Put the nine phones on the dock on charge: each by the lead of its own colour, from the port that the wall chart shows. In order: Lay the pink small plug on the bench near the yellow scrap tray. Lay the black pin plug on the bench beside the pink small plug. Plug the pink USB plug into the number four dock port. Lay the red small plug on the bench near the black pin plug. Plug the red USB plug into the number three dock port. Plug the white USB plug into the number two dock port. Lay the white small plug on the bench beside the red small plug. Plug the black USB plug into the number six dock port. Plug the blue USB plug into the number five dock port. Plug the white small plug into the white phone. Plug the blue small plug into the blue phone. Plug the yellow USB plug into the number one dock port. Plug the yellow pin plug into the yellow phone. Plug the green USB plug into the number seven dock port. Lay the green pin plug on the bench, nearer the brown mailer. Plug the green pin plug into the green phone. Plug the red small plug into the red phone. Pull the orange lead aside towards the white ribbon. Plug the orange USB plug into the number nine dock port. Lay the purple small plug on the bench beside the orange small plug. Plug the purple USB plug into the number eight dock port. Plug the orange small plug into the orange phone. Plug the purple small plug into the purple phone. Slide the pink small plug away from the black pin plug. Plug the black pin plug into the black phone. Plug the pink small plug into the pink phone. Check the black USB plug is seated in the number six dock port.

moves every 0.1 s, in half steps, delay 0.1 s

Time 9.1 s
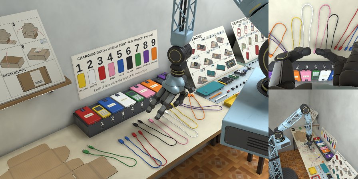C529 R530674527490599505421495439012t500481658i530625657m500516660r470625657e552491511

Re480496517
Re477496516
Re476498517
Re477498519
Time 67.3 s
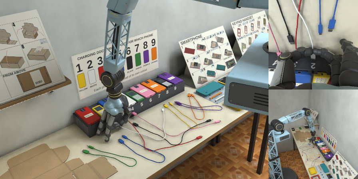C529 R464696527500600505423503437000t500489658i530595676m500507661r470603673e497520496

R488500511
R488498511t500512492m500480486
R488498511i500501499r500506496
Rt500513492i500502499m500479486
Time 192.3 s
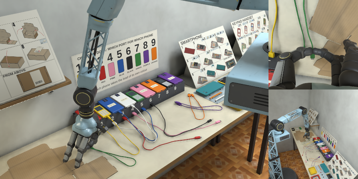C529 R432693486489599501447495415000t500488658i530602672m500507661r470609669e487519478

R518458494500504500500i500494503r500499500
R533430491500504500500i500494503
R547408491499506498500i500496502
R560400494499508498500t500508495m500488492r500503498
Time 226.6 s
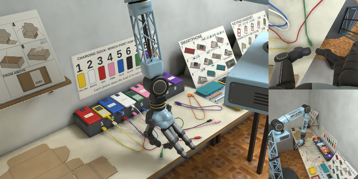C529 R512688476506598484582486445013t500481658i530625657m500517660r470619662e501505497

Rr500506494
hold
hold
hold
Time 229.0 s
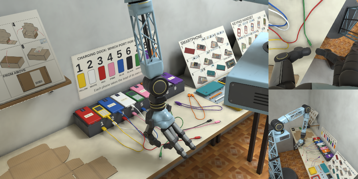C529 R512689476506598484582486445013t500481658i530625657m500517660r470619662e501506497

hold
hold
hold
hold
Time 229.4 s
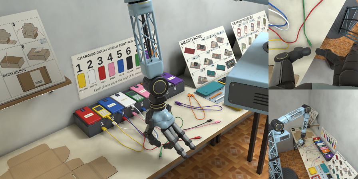C529 R512689476506598484582486445013t500481658i530625657m500517660r470619662e501506497

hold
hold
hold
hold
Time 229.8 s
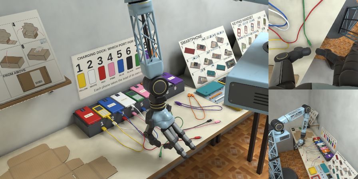C529 R512689476506598484582486445013t500481658i530625657m500517660r470619662e501506497

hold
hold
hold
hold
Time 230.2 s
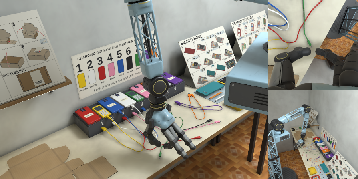C529 R512689476506598484582486445013t500481658i530625657m500517660r470619662e501506497

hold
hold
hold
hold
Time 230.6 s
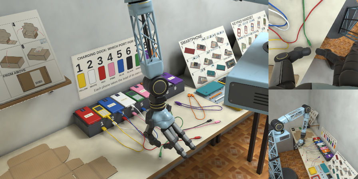C529 R512689476506598484582486445013t500481658i530625657m500517660r470619662e501506497

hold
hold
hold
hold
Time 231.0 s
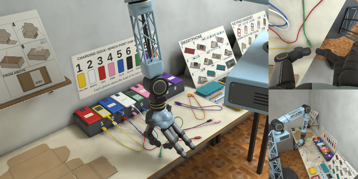C529 R512689476506598484582486445013t500481658i530625657m500517660r470619662e501506497

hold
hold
R500500507502484503500
R500502514503466508500
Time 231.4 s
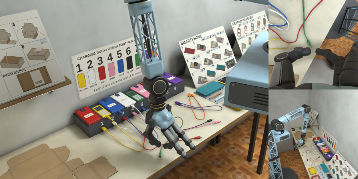C529 R512689476506598484582486445013t500481658i530625657m500517660r470619662e501506497

R499504520504454509500
R499508523504448509500e467508447
R498520518503460508500e469524456
R500532510502480503500e470538465
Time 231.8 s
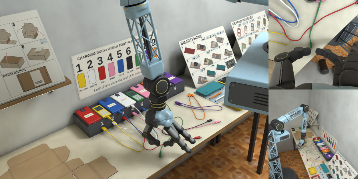C529 R512690480504599487596493473013t500481658i530625657m500517660r470619662e496506488

R501540504501492502500
R500540503501496502500
R500532503
R500524500
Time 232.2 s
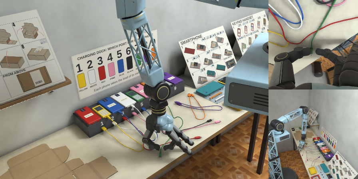C529 R512698481503599488598495483013t500481658i530625657m500517660r470619662e490515483

R500516500
R502508499
R502504499
Rt500500501
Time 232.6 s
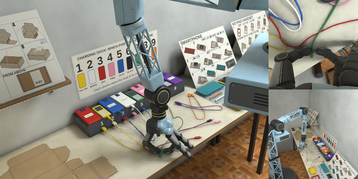C529 R512701482503599489599495483013t500481657i530625657m500517660r470619662e489519481

hold
hold
R502474499t500499502
R502446499m500499501
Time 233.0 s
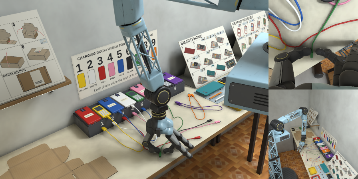C529 R512701482502599489598496483012t500482657i530625657m500517660r470619662e488519481

R501438502
R501450502t500501500r500503497
R500468500t500501499
R500482500m500500499r500503497
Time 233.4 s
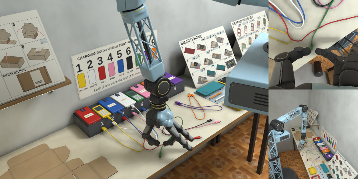C529 R512690482503599489599496483012t500481659i530625657m500516661r470619662e492507482

Rr500503497
hold
R500500500r500505496
hold
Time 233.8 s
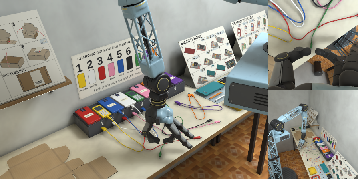C529 R512688482503599489598495483011t500482658i530625657m500516660r470616665e494505483

hold
Rr500505496
R500504500r500504496
R497520502
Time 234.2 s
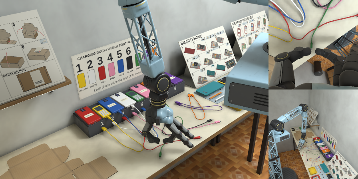C529 R512688482503599489598495483011t500482658i530625657m500516660r470621660e494505483

R496538505r500504496e491540509
R496550505500500497500r500503497e489550508
R500548503e484550499
R499538498
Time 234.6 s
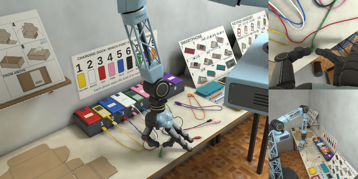C529 R511696483504599489598494483011t500482658i530625657m500516660r470620661e492515485

R499526498r500503497
R500516500
R501508502r500503497
R501504502t500499501r500503497
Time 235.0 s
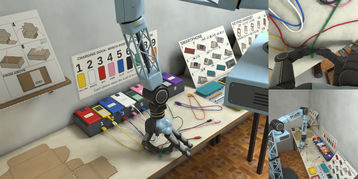C529 R511701482504599489598494483011t500482657i530625657m500516660r470619662e490519484

Rr500506494
R501504502500502500500
Rt500498502
hold
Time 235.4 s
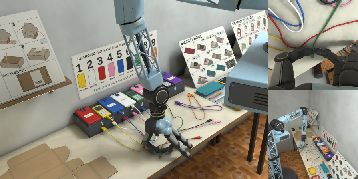C529 R511701482503599489598495483011t500482657i530625657m500516660r470618662e489519483

Rm500501501
Rt500500502m500499501
Rt500503502m500496501
hold
Rt500504501m500495500
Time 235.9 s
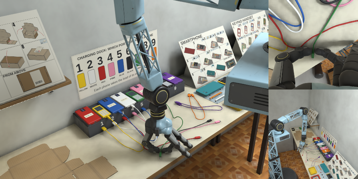C529 R511701482503599489598495483007t500484657i530625657m500514660r470619662e489519483

Rt500503501m500495500
Rt500503501m500495500
Rt500503501m500495500
Rt500503501m500495500
